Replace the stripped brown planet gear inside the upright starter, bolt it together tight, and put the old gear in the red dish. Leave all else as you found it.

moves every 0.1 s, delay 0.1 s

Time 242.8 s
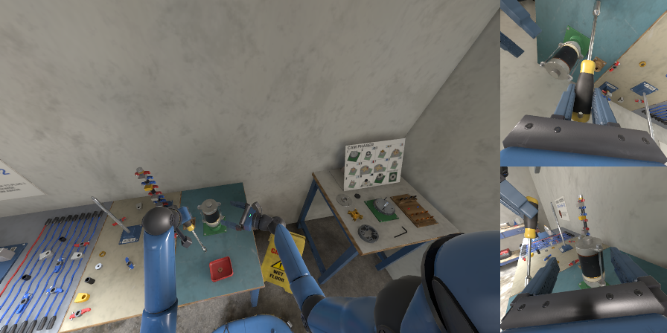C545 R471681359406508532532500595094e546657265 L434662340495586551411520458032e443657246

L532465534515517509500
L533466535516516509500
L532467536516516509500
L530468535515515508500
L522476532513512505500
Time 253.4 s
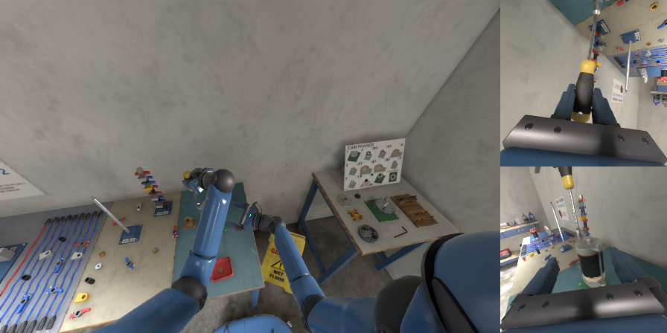C545 R471681359406508532532500595094e546657264 L437636368430553547444500417032e457646275

L499501499
L500502499501502500500
L500502500501505500500
L500502500500506500500
L500502501500506500500
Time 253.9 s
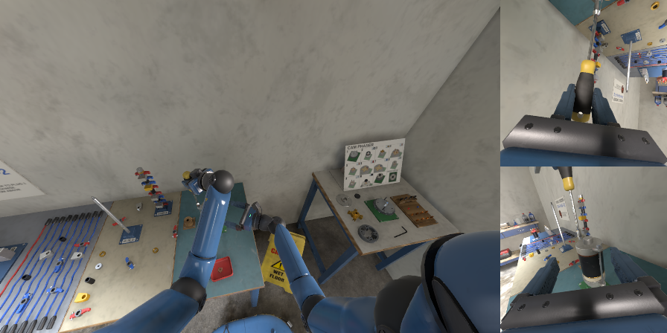C545 R471681359406508532532500595094e546657265 L436637368432553550441500419032e457647274

hold
hold
L500503501500504500500
L500503501500508500500
L499503501500509499500
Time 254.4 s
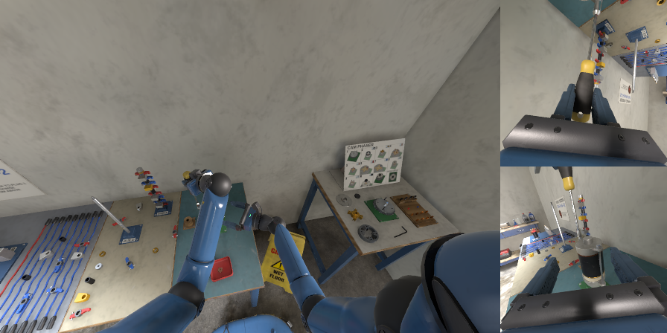C545 R471681359406508532532500595094e546657265 L437637368435553555435500424032e455648272

L499503501500509499500
L500503501500510500500
L500503501500510500500
L500503501500509500500
L500503501500509500500
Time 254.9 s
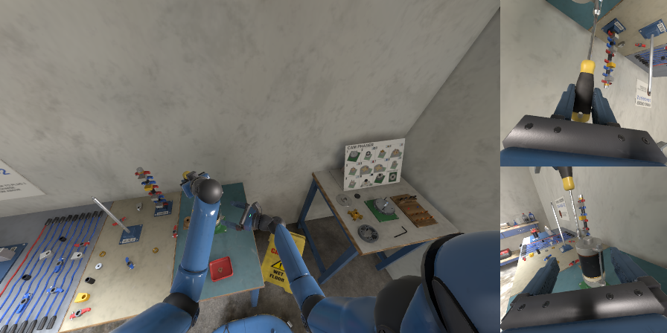C545 R471681359406508532532500595094e546657265 L437637369445553565424500435032e452651267

hold
hold
hold
L500503501499505500500
L500503501499509500500
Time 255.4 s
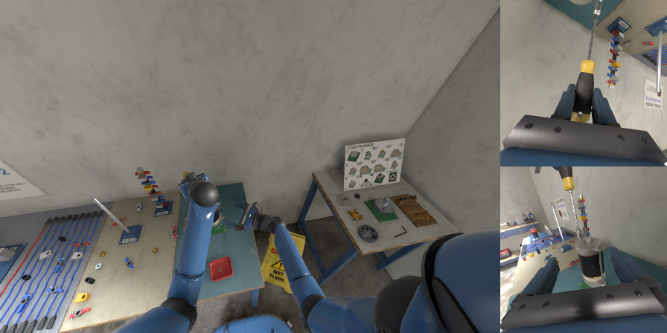C545 R471681359406508532532500595094e546657265 L437637369450553569419500441032e451652265

L500503501500510500500
L500503500500511500500
L500503501500511500500
L500503501499510500500
L500503501499510500500
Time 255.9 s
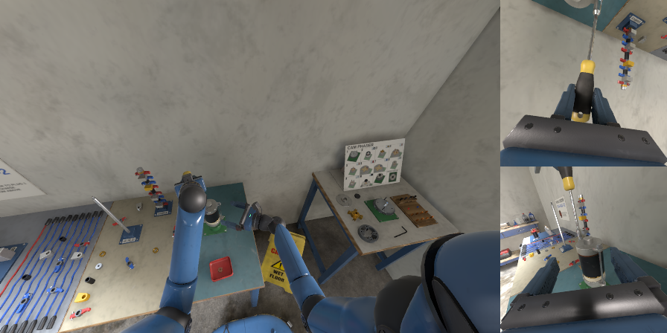C545 R471681359406508532532500595094e546657265 L437637369465553578409500459032e448654261

L500503501499510500500
L500503500500506500500
L500503500500502500500
hold
hold
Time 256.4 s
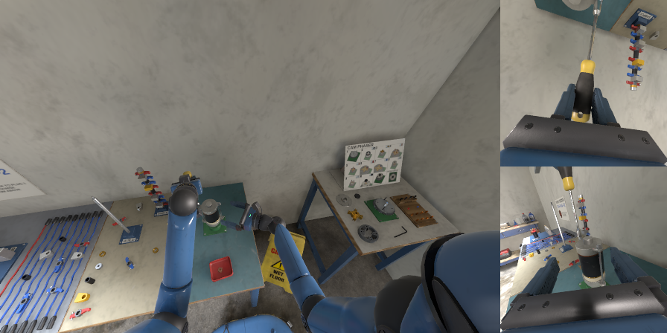C545 R471681359406508532532500595094e546657265 L437637369474553581405500470032e446655258

L500503501499504500500
L500503501499509500500
L499503500499510499500
L499503500500510500500
L501502500500511500500
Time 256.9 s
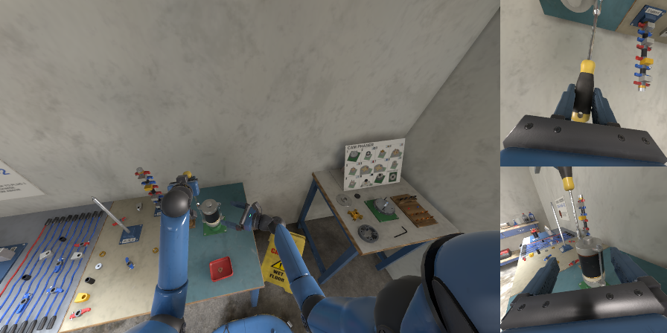C545 R471681359406508532532500595094e546657265 L437637369484553583402501481032e445655257

L501502501499511500500
L500502501499510500500
L500501500500509500500
L500499499500506500500
hold
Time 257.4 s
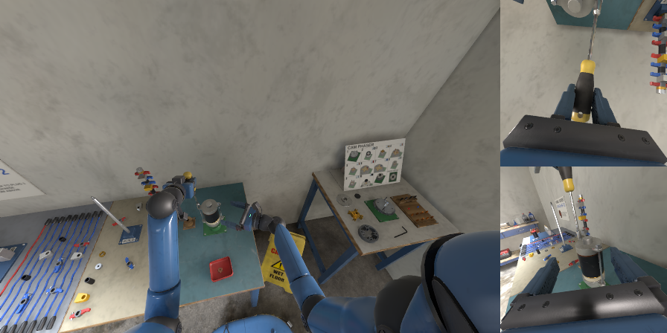C545 R471681359406508532532500595094e546657264 L438638369500554584400501500032e442655256

hold
hold
L501502500500501501500
L501503500500504501500
L501502500500513500500
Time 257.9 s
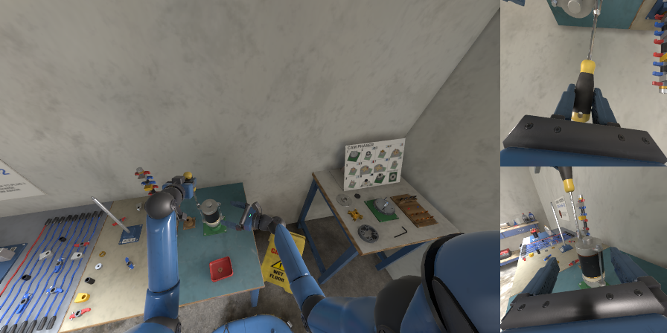C545 R471681359406508532532500595094e546657265 L438638369502553585400500502032e442655256

L501500500500522500500
L501500500500526500500
L501500500499527500500
L502500500499528500500
L502500499500528501500
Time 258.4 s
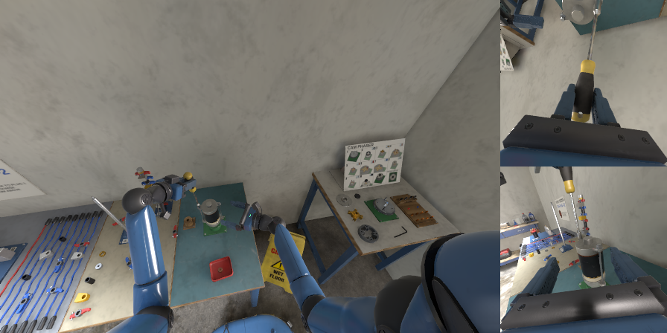C545 R471681359406508532532500595094e546657265 L438639369537553576410501543032e436653260

L502500499500528501500
L502500499500528501500
L502500499500528500500
L501500499500528500500
L501500499500529501500
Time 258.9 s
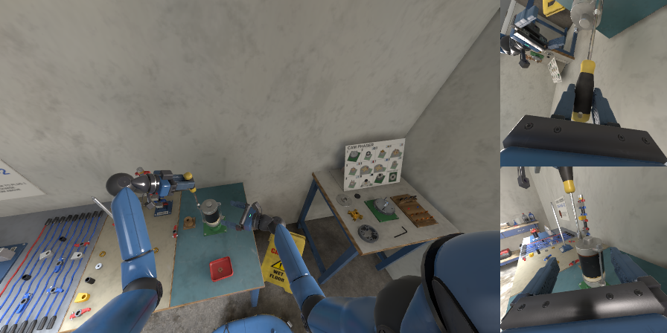C545 R471681359406508532532500595094e546657265 L439639368570553548443500582032e427646274

L501500499500527501500
L501499499500517501500
hold
L501499499500503500500
hold
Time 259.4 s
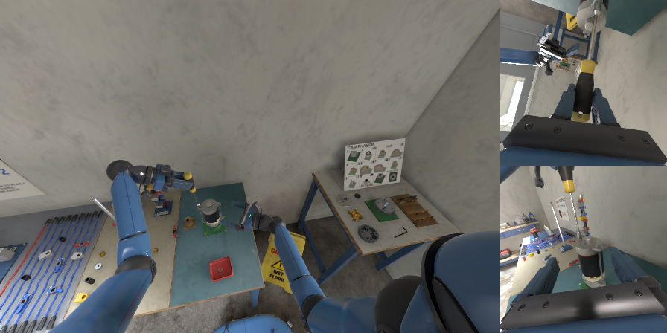C545 R471681359406508532532500595094e546657264 L439639368580554527468500595033e421638284

hold
L501499500500498500500
L500499500500493500500
L500498500
L500497500
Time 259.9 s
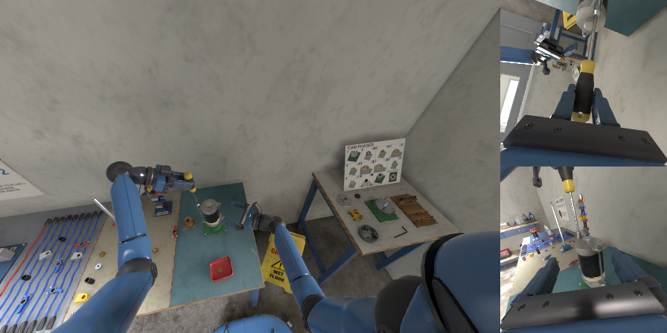C545 R471681359406508532532500595094e546657264 L439638368578554531463500593032e422639283

L500496500500499499500
L500496500
L500495500
L501494500
L501496499
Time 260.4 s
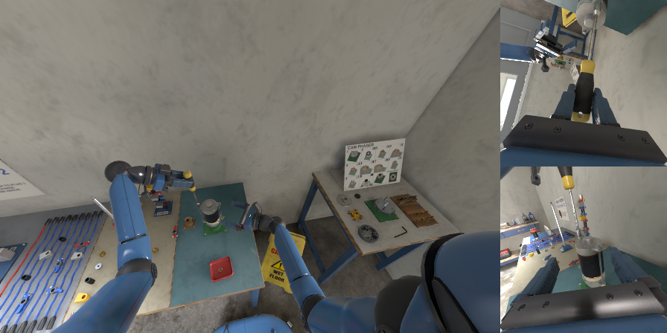C545 R471681359406508532532500595094e546657264 L439636368578553532462501593033e422639283

hold
hold
hold
L499498500
L498497498499499500500
L492503491492493499500
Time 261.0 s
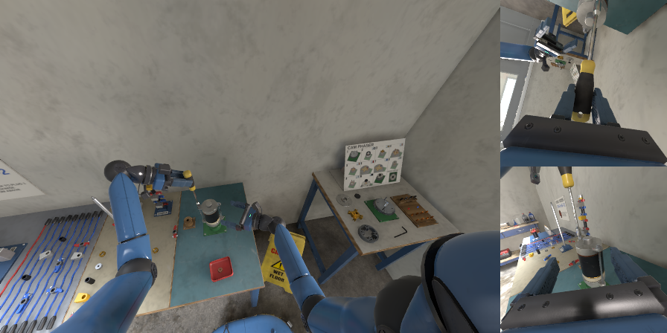C545 R471681359406508532532500595094e546657265 L439636368578553532462501593033e422639283

L485512483485486498500
L478522475479480497500
L474531470475476496500
L473535469474475495500
L473535470475475494500
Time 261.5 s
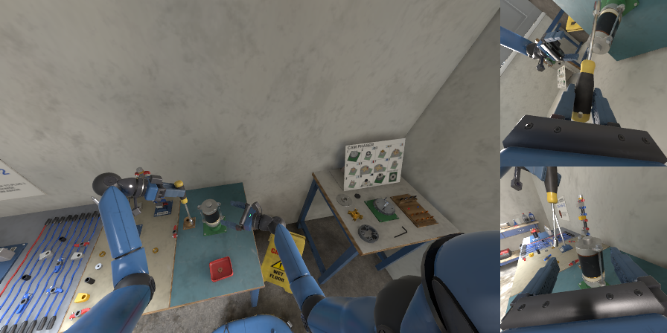C545 R471681359406508532532500595094e546657264 L431643359572559536441525577032e422645273

L474536470475475495500
L474537470475475495500
L474536470476475495500
L474536469477475494500
L474536469477475494500
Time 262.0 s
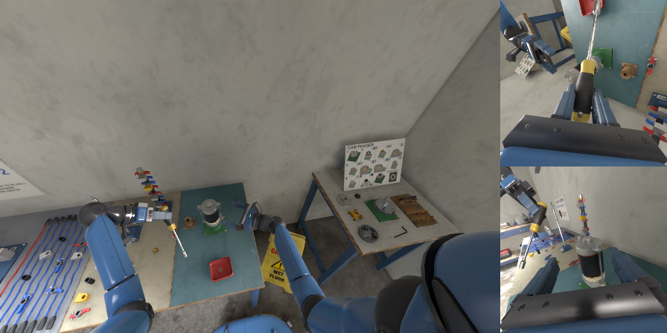C545 R471681359406508532532500595094e546657265 L415665341560571537421559515032e424652259

L474537469476475495500
L474537469477475495500
L475537469478475494500
L475536469478476495500
L475536469478476495500
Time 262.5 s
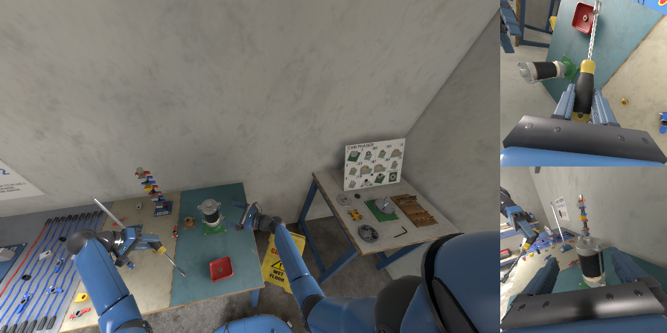C545 R471681359406508532532500595094e546657265 L401686324552580531436560452032e426655250

L476537470478476495500
L476537470479476495500
L475536470479476496500
L476536470479477496500
L477537470479478496500
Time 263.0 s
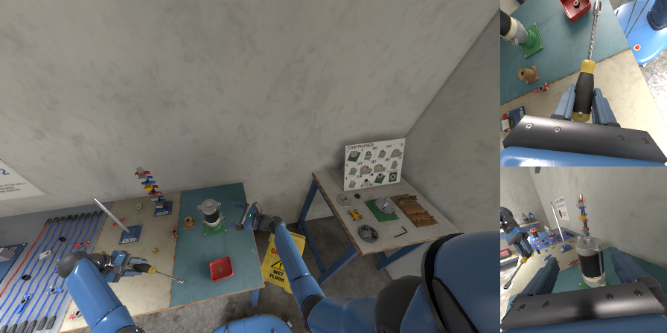C545 R471681359406508532532500595094e546657265 L387706307548585520475535410032e423655247

L478538471480478496500
L480536474483481497500
L483532478486485497500
L491524488492491498500
L497516496497497500500
